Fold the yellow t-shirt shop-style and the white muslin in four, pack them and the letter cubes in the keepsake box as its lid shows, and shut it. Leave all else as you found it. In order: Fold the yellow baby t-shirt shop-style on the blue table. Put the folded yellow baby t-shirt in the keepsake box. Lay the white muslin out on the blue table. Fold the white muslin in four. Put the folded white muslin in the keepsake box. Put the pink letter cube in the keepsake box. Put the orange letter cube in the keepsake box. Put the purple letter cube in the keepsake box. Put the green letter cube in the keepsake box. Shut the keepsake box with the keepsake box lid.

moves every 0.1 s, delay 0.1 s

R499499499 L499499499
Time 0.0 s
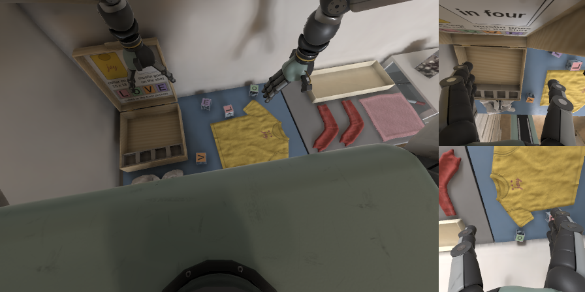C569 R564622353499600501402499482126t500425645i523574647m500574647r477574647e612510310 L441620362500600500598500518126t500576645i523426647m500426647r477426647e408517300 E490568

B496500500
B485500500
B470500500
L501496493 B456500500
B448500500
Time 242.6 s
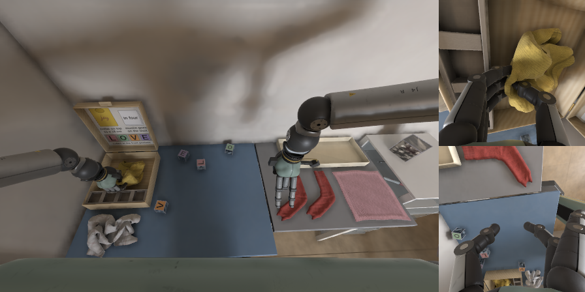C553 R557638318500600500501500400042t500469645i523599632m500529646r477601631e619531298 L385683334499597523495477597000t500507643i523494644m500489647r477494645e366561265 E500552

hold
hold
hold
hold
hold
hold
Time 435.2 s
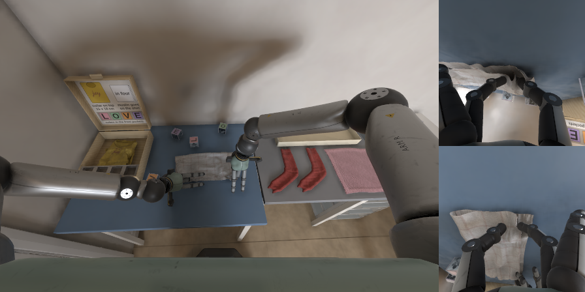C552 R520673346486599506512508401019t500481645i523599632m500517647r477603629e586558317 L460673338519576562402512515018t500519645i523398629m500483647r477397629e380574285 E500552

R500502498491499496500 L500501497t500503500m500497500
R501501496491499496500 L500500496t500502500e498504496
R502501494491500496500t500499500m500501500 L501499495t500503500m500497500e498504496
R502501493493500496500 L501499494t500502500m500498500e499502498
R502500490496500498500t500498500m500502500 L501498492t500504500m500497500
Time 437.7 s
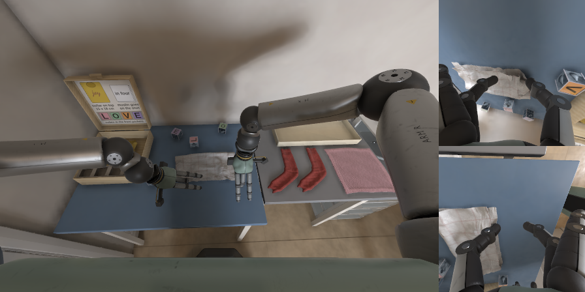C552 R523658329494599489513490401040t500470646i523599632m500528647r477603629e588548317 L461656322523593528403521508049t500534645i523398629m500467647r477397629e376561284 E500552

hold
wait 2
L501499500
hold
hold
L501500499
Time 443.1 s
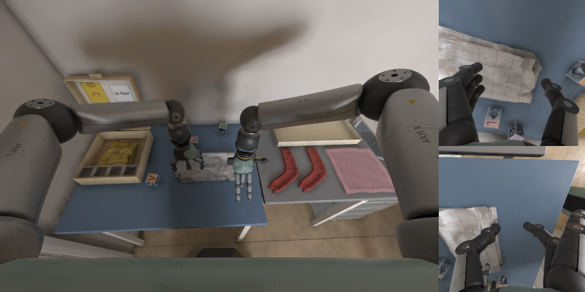C553 R523658329494599489513489401040t500470646i523599632m500528647r477603629e588548317 L469663346500600500404500472104t500562646i523444647m500441647r477443647e411563311 E500552

L505501500500496500500t500496500i500504500m500503500r500504500
L505501500500496500500t500496499i500503500m500503499r500504500
L504500500500496500500t500496499i500505500m500503499r500504500
L503500500501496500500t500497500m500504500r500504500
L503501499501496500500t500497500i500505500m500505500r500504500
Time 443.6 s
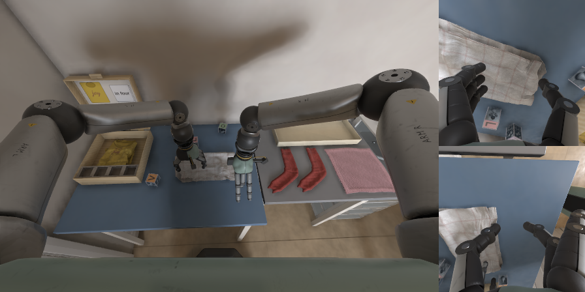C553 R523658329494599489513489401040t500470646i523599632m500528647r477603629e588548317 L472663347500600500406500465095t500557645i523449647m500445646r477448647e413564312 E500552

L503501499500497500500t500496500i500503500m500505500r500504500
L503501499500497500500t500496500i500504500m500505500r500505500
L502501499500496500500t500496500m500505500
L502501499500496500500t500496500i500505500m500505500r500504500
L501501499500496500500t500496500m500505500r500503500
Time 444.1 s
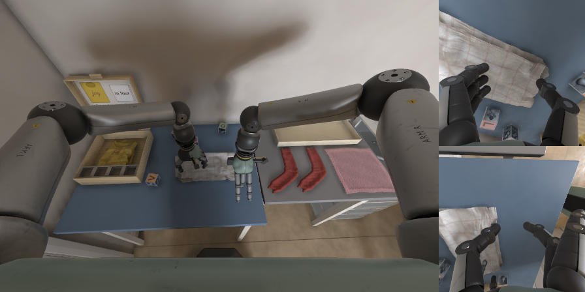C553 R523658329494599489513489401040t500470646i523599632m500528647r477603629e588548317 L473664347500600500409500458084t500553645i523454647m500452647r477454647e415565312 E500552

L500502499500497500500t500495500i500505500m500505500r500504500
L500502499500497500500t500495500i500503500m500505500e504499502
L500502499500497500500t500495500i500504500m500505500r500505500
L501502499500498500500t500496500m500504500
L500504498500498500500t500496500i500504500m500505500r500505500
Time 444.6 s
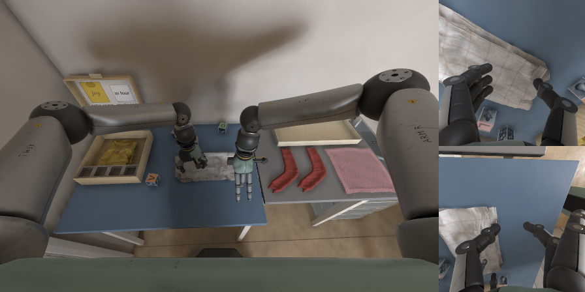C553 R523657329494599489513489401040t500470646i523599632m500528647r477603629e588548317 L473666347500600500412500453071t500547645i523459647m500459647r477459647e415565313 E500552

L500505499500497500500t500496500r500503500
L500505499t500495500i500504500m500505500r500504500
L500505499501498500500t500495500
L499506499501498500500t500495500i500505500m500504500r500504500
L499506498500498500500t500495500m500503500
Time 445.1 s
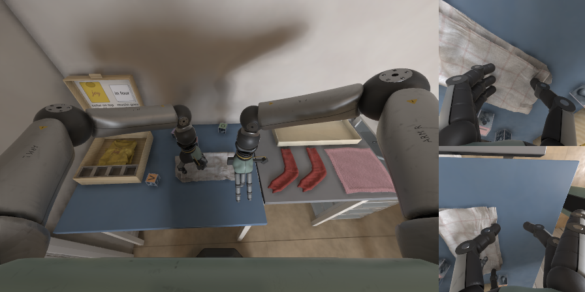C553 R523657329494599489513489401040t500470646i523599632m500528647r477603629e588548317 L473669347500600500414500449059t500541645i523464647m500464647r477464647e416567312 E500552

L500506499500497500500t500495500i500505500m500504500r500505500
L501507499500497500500t500495500
L501505499t500495500
Lt500498500
Lt500494499i500504499m500504499r500504499
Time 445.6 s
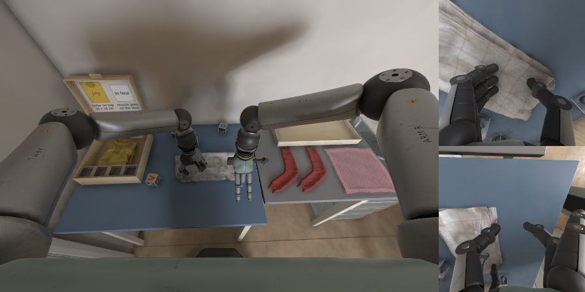C553 R523657329494599489513489401040t500470646i523599632m500528647r477603629e588548317 L473672347501600500416500446049t500535645i523469647m500468647r477469647e416569312 E500552

Lt500490498i500506499m500506499r500506499
hold
Lt500495499i500504500m500504500
L499499499t500505501i500496501m500496501r500496501
hold
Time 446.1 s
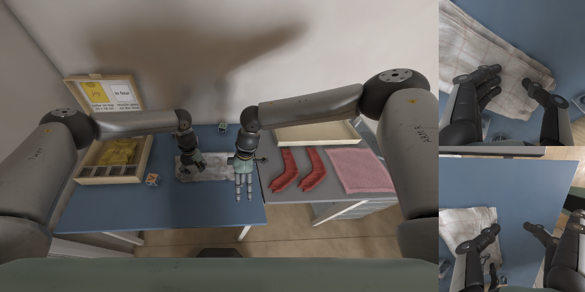C553 R523657329494599489513489401040t500470646i523599632m500528647r477603629e588548317 L473672347501600500416500446036t500527644i523474646m500474646r477474646e416569312 E500552

hold
hold
hold
L500502499i500499500
L500499499
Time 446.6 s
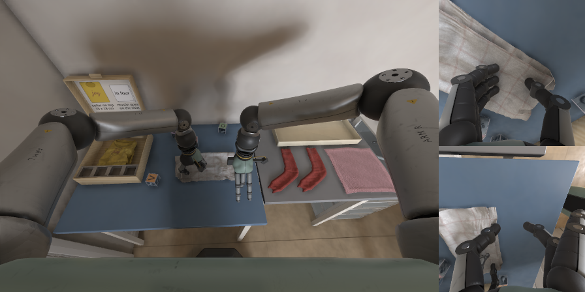C553 R523657329494599489513489401040t500470646i523599632m500528647r477603629e588548317 L473673347501600500416500446046t500532645i523470647m500469647r477470647e416569312 E500552

hold
hold
hold
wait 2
L500503499501500499500
L500506499
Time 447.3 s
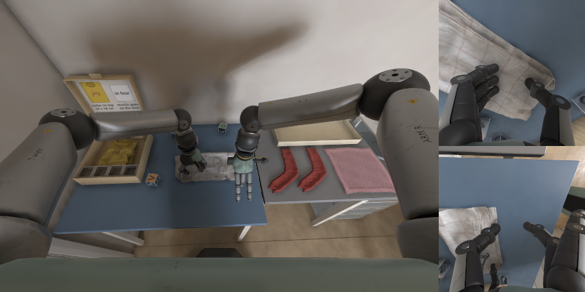C553 R523657329494599489513489401040t500470646i523599632m500528647r477603629e588548317 L473673347501600500416501446046t500533645i523469647m500469647r477470647e416570312 E500552

L499507498501500499500
L500506499
L500504499501500499500
Lr500499500
hold
